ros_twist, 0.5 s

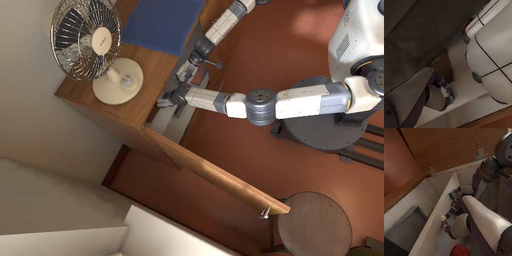R 754 38 35, 52 -16 -84, 30 95 1, 6, tips 16 31 124, 16 61 126, 7 44 68, -10 42 60, -21 40 54. L 807 149 16, 7 -2 -100, -97 25 -7, 3, tips 15 -33 124, 16 -57 126, 7 -45 63, -10 -42 56, -22 -42 51. Base. Camera 481 638 1038, 18 -34 -92, -98 -12 -15

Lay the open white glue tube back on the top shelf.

right_twist: {linear: {x: 0.016, y: 0.004, z: -0.009}, angular: {x: 0.00, y: 0.00, z: 0.00}}
right_gripper: {position: 0.000}
right_thumb: {thumb_x: 0.000, thumb_y: 0.000, thumb_z: 0.000}
right_index: {index_x: 0.000, index_y: 0.000, index_z: 0.000}
right_middle: {middle_x: 0.000, middle_y: 0.000, middle_z: 0.000}
right_ring: {ring_x: 0.000, ring_y: 0.000, ring_z: 0.000}
right_little: {little_x: 0.000, little_y: 0.000, little_z: 0.000}
left_twist: {linear: {x: -0.001, y: 0.001, z: 0.003}, angular: {x: 0.00, y: 0.00, z: 0.00}}
left_gripper: {position: 0.017}
left_thumb: {thumb_x: 0.000, thumb_y: 0.034, thumb_z: 0.002}
left_index: {index_x: -0.004, index_y: -0.040, index_z: 0.003}
left_middle: {middle_x: 0.000, middle_y: 0.002, middle_z: 0.008}
left_ring: {ring_x: 0.001, ring_y: 0.001, ring_z: 0.006}
left_little: {little_x: -0.001, little_y: 0.002, little_z: 0.006}
cmd_vel: {linear: {x: 0.000, y: 0.000}, angular: {z: 0.000}}
